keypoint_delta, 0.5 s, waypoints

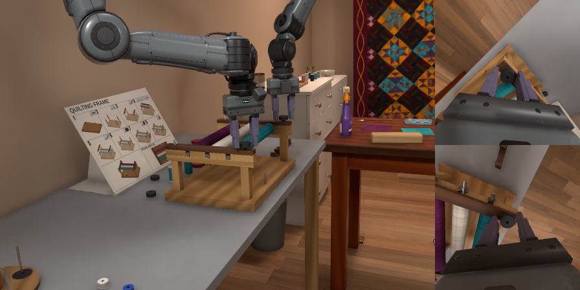R 198 281 1362, 0 100 0, 99 0 13, 39. L 54 279 1054, 0 100 0, -97 0 -22, 39. Base. Camera 1262, -2 26 97, 100 6 0

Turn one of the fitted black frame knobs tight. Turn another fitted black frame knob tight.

R501500500538500506461500496 L501500501537500508462500490 B500500500
